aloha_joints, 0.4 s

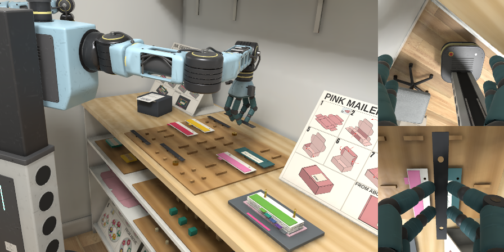R joints 100 104 -99 104 88 -91 35, 342 -535 137, 1 0 -100, 82 -57 0, 13, tips 19 -14 131, 19 15 131, -19 15 131, -19 -14 131. L joints 108 60 -93 115 -76 98 -33, 415 222 237, 0 0 -100, 0 -100 0, 112, tips 19 66 131, 19 -66 131, -19 -66 131, -19 66 131. Torso joints 673. Base. Camera -759 -801 538, 86 35 -36, 39 -92 4
[1.890, 1.042, -1.622, 2.016, -1.326, 1.703, -0.584, 1.00, 0.019, 0.066, 0.131, 0.019, -0.066, 0.131, -0.019, -0.066, 0.131, -0.019, 0.066, 0.131, 1.746, 1.808, -1.721, 1.813, 1.540, -1.593, 0.618, 0.12, 0.019, -0.014, 0.131, 0.019, 0.015, 0.131, -0.019, 0.015, 0.131, -0.019, -0.014, 0.131, 0.673, 0.000, 0.000, 0.000]

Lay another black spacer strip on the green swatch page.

[1.889, 1.041, -1.623, 2.015, -1.328, 1.702, -0.585, 1.00, 0.019, 0.066, 0.131, 0.019, -0.066, 0.131, -0.019, -0.066, 0.131, -0.019, 0.066, 0.131, 1.773, 2.120, -1.683, 1.812, 1.484, -1.658, 0.305, 0.00, 0.019, -0.013, 0.130, 0.019, 0.011, 0.129, -0.019, 0.011, 0.129, -0.019, -0.010, 0.130, 0.674, 0.000, 0.000, 0.000]
